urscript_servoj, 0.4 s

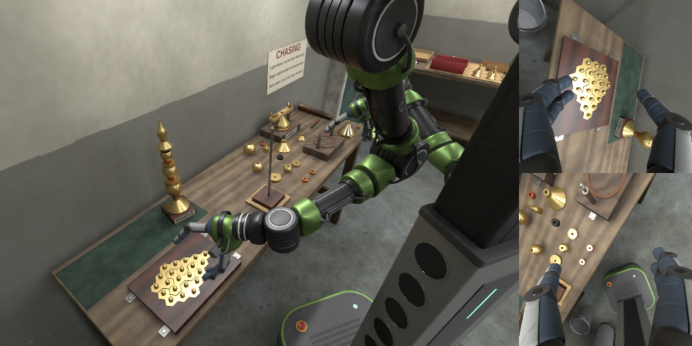R joints -4 -9 127 38 -81 115, 474 -122 213, 32 6 -95, -32 -93 -17, 126, tips 0 -75 146, 12 74 147, -12 74 147. L joints 102 -44 125 85 -43 69, 142 505 161, 17 67 -72, 61 51 61, 92, tips 0 55 146, 12 -54 146, -12 -54 147. Torso joints 682. Base. Camera -292 504 736, 74 -27 -61, -33 -94 2
servoj([-0.0672, -0.1564, 2.2108, 0.6669, -1.4205, 2.0089]) # right
rq_move(0) # right
set_thumb([0.000, -0.075, 0.146]) # right
set_index([0.012, 0.074, 0.147]) # right
set_middle([-0.012, 0.074, 0.147]) # right
servoj([1.7762, -0.7600, 2.1858, 1.4894, -0.7543, 1.2056]) # left
rq_move(69) # left
set_thumb([0.000, 0.055, 0.146]) # left
set_index([0.012, -0.054, 0.146]) # left
set_middle([-0.012, -0.054, 0.147]) # left
set_torso([0.682])
set_base([0.000, 0.000, 0.0000])

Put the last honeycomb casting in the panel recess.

halt
